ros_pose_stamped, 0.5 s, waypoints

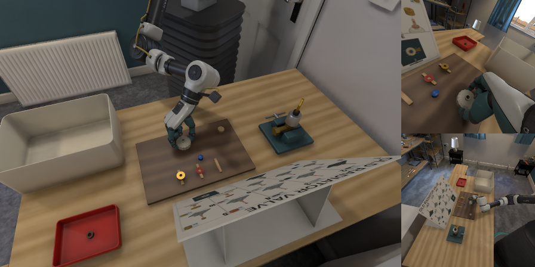R 388 -561 28, 24 -11 -97, -29 -96 3, 26, tips 15 18 124, 15 74 125, 7 44 70, -10 40 62, -21 39 55. Base. Camera 696 -821 584, -41 46 -79, 76 66 -1
pose: {position: {x: 0.3876, y: -0.5606, z: 0.0281}, orientation: {x: 0.981, y: -0.144, z: 0.126, w: 0.036}}
gripper: {position: 0.0262}
thumb: {thumb_x: 0.0151, thumb_y: 0.0176, thumb_z: 0.1243}
index: {index_x: 0.0155, index_y: 0.0738, index_z: 0.1252}
middle: {middle_x: 0.0066, middle_y: 0.0437, middle_z: 0.0697}
ring: {ring_x: -0.0099, ring_y: 0.0399, ring_z: 0.0619}
little: {little_x: -0.0207, little_y: 0.0390, little_z: 0.0555}
base: {forward: 0.0000, left: 0.0000, turn_left: 0.000}

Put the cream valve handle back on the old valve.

pose: {position: {x: 0.3932, y: -0.5552, z: 0.0512}, orientation: {x: 0.983, y: -0.132, z: 0.126, w: 0.034}}
gripper: {position: 0.0112}
thumb: {thumb_x: 0.0161, thumb_y: 0.0331, thumb_z: 0.1214}
index: {index_x: 0.0169, index_y: 0.0594, index_z: 0.1223}
middle: {middle_x: 0.0066, middle_y: 0.0437, middle_z: 0.0648}
ring: {ring_x: -0.0098, ring_y: 0.0404, ring_z: 0.0580}
little: {little_x: -0.0207, little_y: 0.0393, little_z: 0.0528}
base: {forward: 0.0001, left: 0.0000, turn_left: 0.000}
